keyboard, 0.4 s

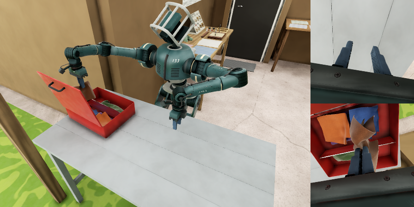R -465 579 960, 0 100 0, -83 0 56, 3. L 107 715 741, 0 100 1, 54 0 84, 40. Base. Camera 833, -1 60 80, 100 2 0

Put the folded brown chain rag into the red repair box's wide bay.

R> x3 B 3 -37 0.0
